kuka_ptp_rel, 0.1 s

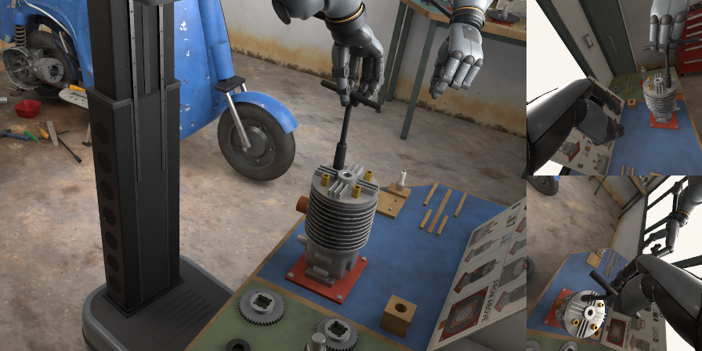R joints 131 38 -145 117 28 8 67, 484 12 370, 19 -17 -97, 3 99 -16, 0, tips 17 38 123, 24 51 124, 6 54 124, -13 56 120. L joints 51 85 -62 106 125 -39 -30, 552 238 344, -11 -28 -95, -68 72 -13, 8, tips 17 -30 123, 25 -63 125, 6 -44 75, -13 -40 66. Torso joints 856. Base. Camera 910 -750 755, -52 66 -55, 75 66 9

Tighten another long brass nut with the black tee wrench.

R: PTP_REL {A1 -0.03, A2 0.35, A3 0.38, A4 0.87, A5 1.14, A6 -2.21, A7 1.68}
L: PTP_REL {A1 0.08, A2 -0.04, A3 -0.07, A4 0.06, A5 -0.16, A6 0.04, A7 0.19}
L: GRIP(7.8)
